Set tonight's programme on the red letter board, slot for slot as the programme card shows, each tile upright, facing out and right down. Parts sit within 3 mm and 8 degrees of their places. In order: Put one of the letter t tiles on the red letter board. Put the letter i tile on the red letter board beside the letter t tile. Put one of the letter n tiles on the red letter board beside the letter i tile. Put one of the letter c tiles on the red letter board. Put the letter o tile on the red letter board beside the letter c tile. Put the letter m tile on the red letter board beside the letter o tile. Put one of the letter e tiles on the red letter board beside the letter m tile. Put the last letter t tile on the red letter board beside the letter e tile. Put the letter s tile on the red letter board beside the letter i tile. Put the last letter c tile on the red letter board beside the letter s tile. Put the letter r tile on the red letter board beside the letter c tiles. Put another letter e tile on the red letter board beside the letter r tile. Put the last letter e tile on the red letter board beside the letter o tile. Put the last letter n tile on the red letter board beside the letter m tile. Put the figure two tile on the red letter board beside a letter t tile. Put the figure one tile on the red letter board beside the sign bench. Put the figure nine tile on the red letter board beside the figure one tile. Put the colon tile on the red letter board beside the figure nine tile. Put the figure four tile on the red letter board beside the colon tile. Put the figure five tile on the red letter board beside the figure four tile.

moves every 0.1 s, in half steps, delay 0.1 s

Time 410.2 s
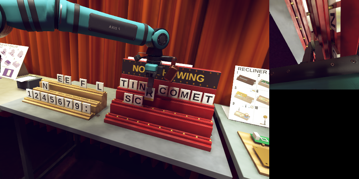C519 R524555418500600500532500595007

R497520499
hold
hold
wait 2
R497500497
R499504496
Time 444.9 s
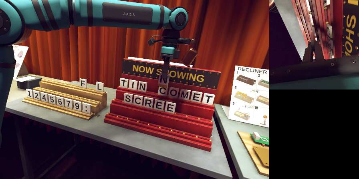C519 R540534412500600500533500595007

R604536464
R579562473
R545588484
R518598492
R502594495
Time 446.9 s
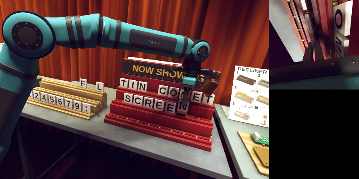C519 R561561405500600500533500595007

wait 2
R499500498
R499504498
R499508498
R497510499
R497510499
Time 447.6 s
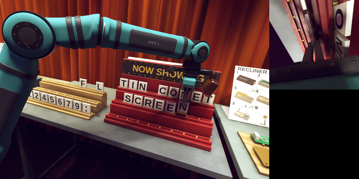C519 R562562405500600500533500595007

R497510499
R497510499
R497512499
R499512498
R499508498
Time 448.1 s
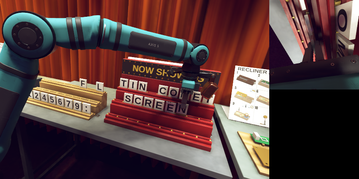C519 R561565405500600500533500595007

hold
hold
hold
R499498498499500498513
hold
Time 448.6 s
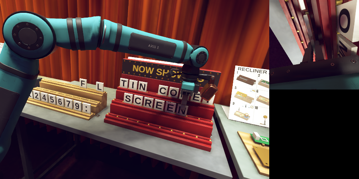C519 R561567405500600500533500595007

hold
hold
R497492497
R497480497
R493462498
R482440502
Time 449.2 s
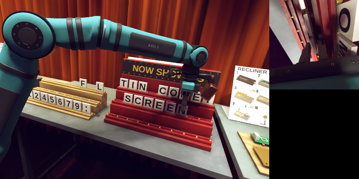C519 R562566405500600500533500595020

R460430507
R425438515
R393458522
R374480527
R366496529
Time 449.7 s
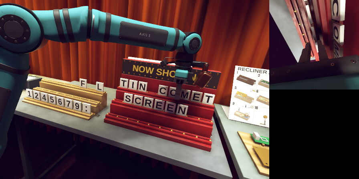C519 R551554407500600500533500595020

R366506529
R364510530
R366510529
R364510530
R364510530
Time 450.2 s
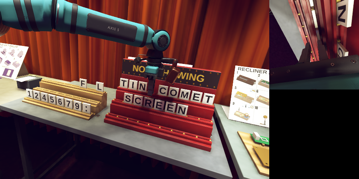C519 R522556414501600500533500595020

R366510529
R366510527
R366510527
R364508530
R364508530
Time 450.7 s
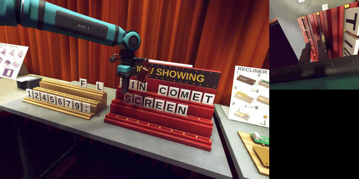C519 R492559421501600500533500595020

R364510530
R366510529
R366510529
R366510529
R364510530
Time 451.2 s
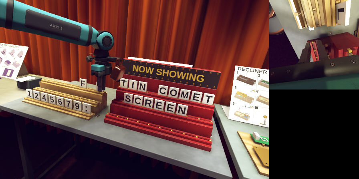C519 R463561428501600500533500595020

R364510530
R364510530
R366510529
R366510529
R366510529
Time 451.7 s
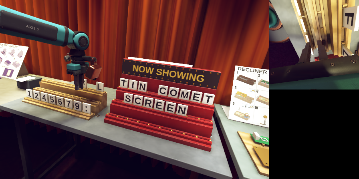C519 R434564434501600500533500595020

R364510530
R365510532
R367510531
R367512531
R367514531
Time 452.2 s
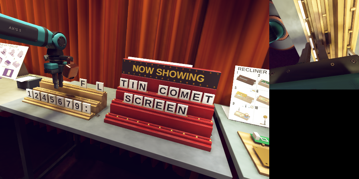C519 R405567441501600500533500595020

R369520530
R378528527
R396540523
R429552516
R463558509
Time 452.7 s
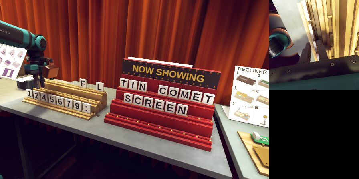C519 R377573447501600500533500595020

R486548503
R496532501
hold
R500504500
hold
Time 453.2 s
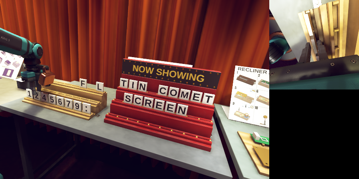C519 R373582449501600500533500595020

hold
hold
hold
R502500499
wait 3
R499498498500500500480
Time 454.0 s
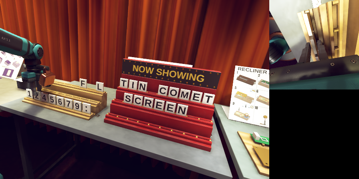C519 R373583449500600500533500595020

hold
hold
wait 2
R501488497
R501474497
R499442498
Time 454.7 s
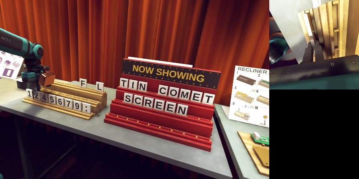C519 R373582449500600500533500595007

R499414498
R509392497
R525386492
R556400485
R587422476
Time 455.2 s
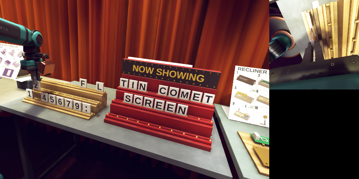C519 R374565449500600500533500595007

R615450471
R628470467
R634482465
R634490465
R636492464
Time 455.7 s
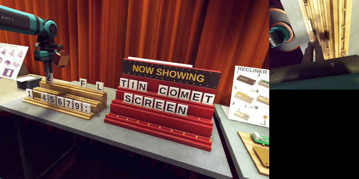C519 R398553443499600500532500595007

R636494464
R636494464
R636496464
R636494464
R636494466
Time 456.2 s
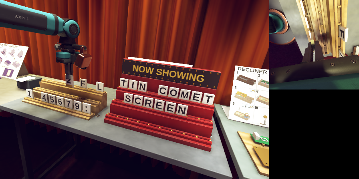C519 R427552436499600500533500595007

R636494466
R634496465
R634494465
R634494465
R636494464
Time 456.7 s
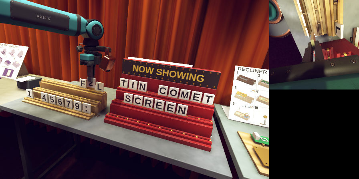C519 R456551429500600500533500595007

R636496464
R636494464
R634494465
R634494465
R634494465
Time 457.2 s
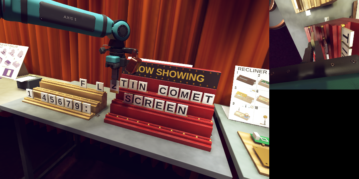C519 R486549421500600500533500595007

R634494465
R632494465
R632494465
R634494465
R634494466
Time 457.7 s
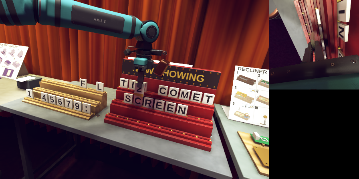C519 R515548414500600500533500595007

R632494465
R632494465
R632494465
R632494465
R630494466
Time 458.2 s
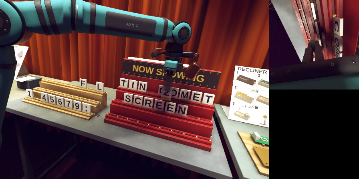C519 R544547407500600500532500595007

R630496466
R630500466
R624516468
R616534469
R587554476
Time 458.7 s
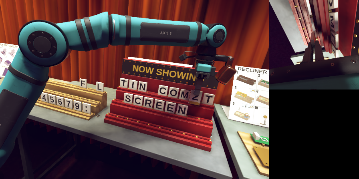C519 R574547400500600500533500595007

R555566483
R523558492
R507542496
R499522498
hold
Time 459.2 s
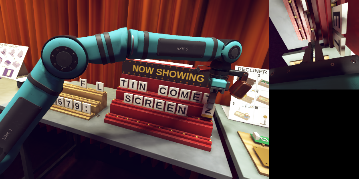C519 R586560397500600500533500595007

hold
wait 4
R496496499
hold
hold
hold
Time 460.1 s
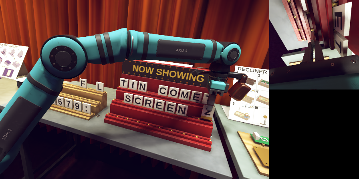C519 R586561397500600500533500595007

hold
R497500499
R497504499
R497508499
R497508499
R497510497
R497510497
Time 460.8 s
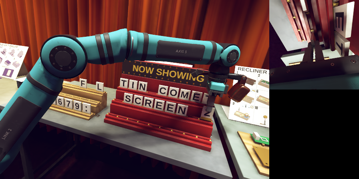C519 R586563397500600500533500595007

R497510499
R499510498
R497508499
R497508499
hold
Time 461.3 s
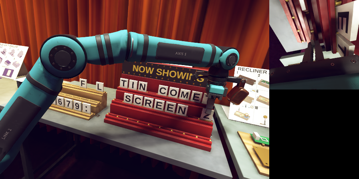C519 R586566397500600500533500595007

hold
hold
R499498498500500500513
hold
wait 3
R497496497
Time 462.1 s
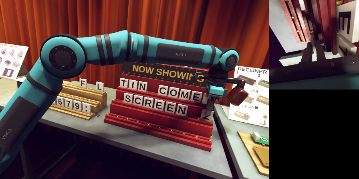C519 R586566397500600500533500595020

hold
R497484499
R497472499
R486450503
R470436506
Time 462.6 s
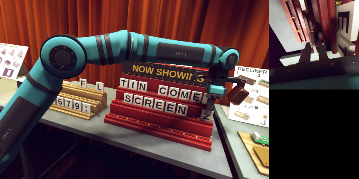C519 R586565397500600500533500595020

R437438513
R405452520
R378472527
R367488531
R365500532
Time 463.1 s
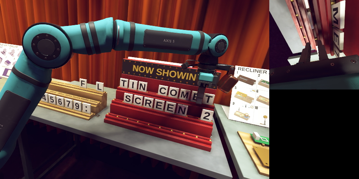C519 R572554400500600500533500595020

R365506532
R365506532
R363506532
R363506532
R365508532
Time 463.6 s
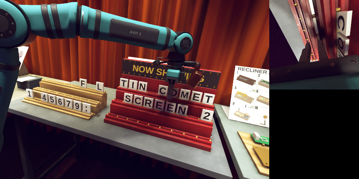C519 R542556408501600499533500595020

R365508532
R364508530
R364508530
R363506532
R363506532
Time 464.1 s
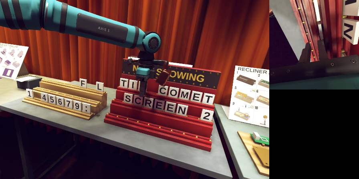C519 R513558415501600499533500595020

R365506532
R365508532
R365508532
R365508532
R365508532
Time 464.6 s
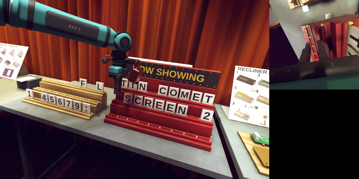C519 R483561422501600499533500595020

R365508532
R363508532
R363506532
R363506532
R365506532
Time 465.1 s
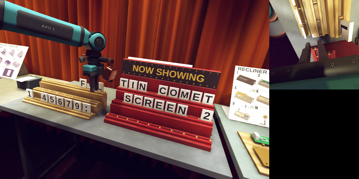C519 R454563430501600499533500595020

R365508532
R365508532
R366508534
R366508534
R366508534
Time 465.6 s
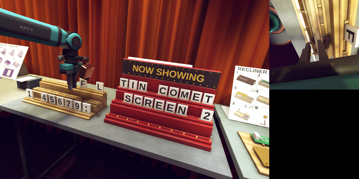C519 R424565437501600499533500595020

R364508534
R363506532
R364506534
R366508534
R366510534
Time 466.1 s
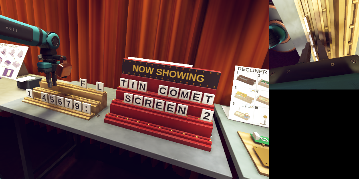C519 R395567444501600499533500595020

R366514534
R371522532
R381530530
R412544522
R446556514
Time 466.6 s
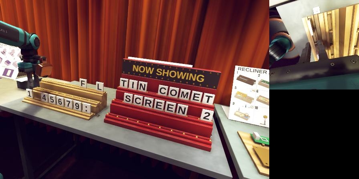C519 R367572451501600500533500595020

R475554507
R491542503
R497524499
hold
hold
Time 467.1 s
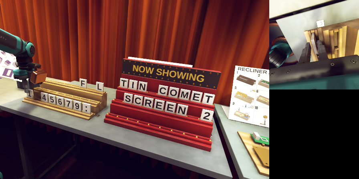C519 R359582453500600500533500595020

hold
R500498500
hold
R502500499
R502500499
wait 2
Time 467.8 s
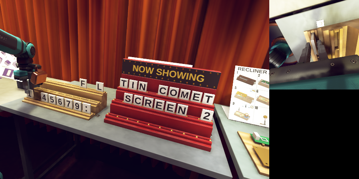C519 R360583453500600500533500595020

R499498498500500500480
hold
hold
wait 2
R501488497
R501474497
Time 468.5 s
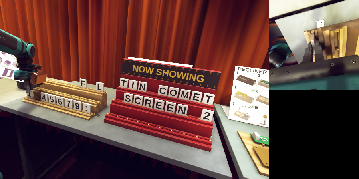C519 R360583453500600500533500595007

R503446497
R508422497
R528412490
R559416482
R590436471
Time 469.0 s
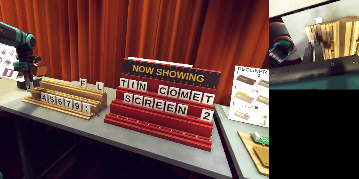C519 R363570453500600500532500595007

R612458464
R624480460
R627492458
R627498458
R629502458
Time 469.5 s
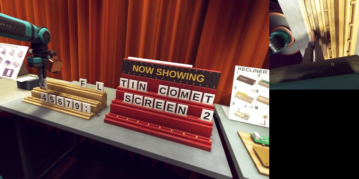C519 R387562445499600500532500595007

R629502458
R629504458
R629502458
R629502458
R629502458
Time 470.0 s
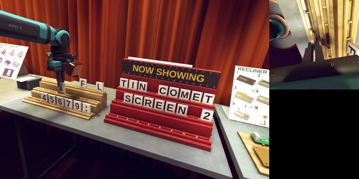C519 R415563436499600500532500595007

R629504458
R629504458
R629504458
R630504459
R630502459
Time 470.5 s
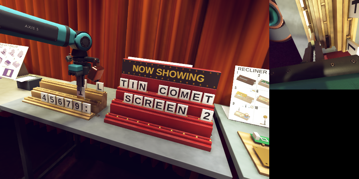C519 R443564428499600500533500595007

R630502459
R629502458
R629502458
R629504458
R629504458
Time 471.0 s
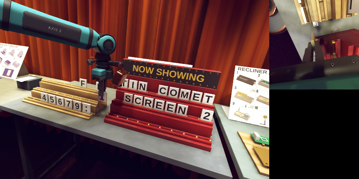C519 R471564419499600500533500595007

R627506458
R624512460
R620522461
R601532467
R576542476
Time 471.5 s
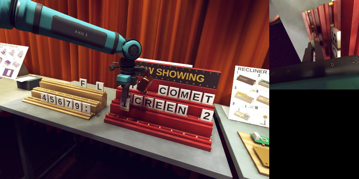C519 R499567411500600500533500595007

R545542484
R523536492
R507522496
hold
hold
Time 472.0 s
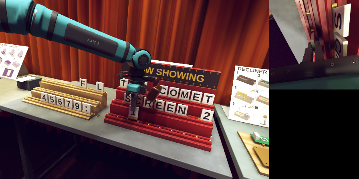C519 R507575408500600500533500595007

hold
hold
hold
R497496499
R495496498
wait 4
R499500498
R499502498
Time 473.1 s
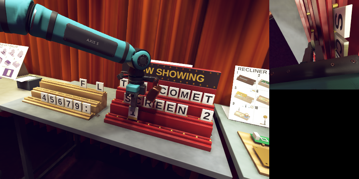C519 R507575408500600500533500595007

R499506498
R497510499
R497510499502500499500
R497510499
R497510499
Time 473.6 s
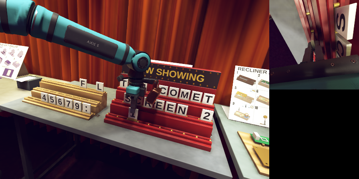C519 R507577408500600500533500595007

R497512499
R497510499
R497508499
hold
hold
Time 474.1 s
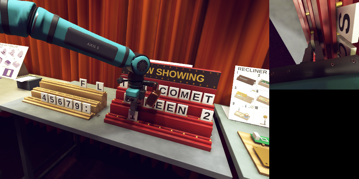C519 R507580408500600500533500595007

R499498498
hold
hold
R497496499500500500513
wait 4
R499488498
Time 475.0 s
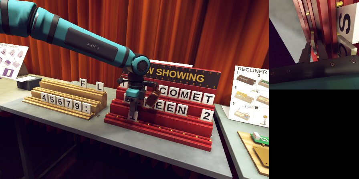C519 R507580408500600500533500595020

R497474499
R485458501
R468448507
R438454515
R407466524
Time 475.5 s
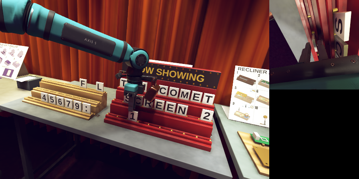C519 R504573409500600500533500595020

R383480528
R371488532
R369494532
R368498535
R368498535
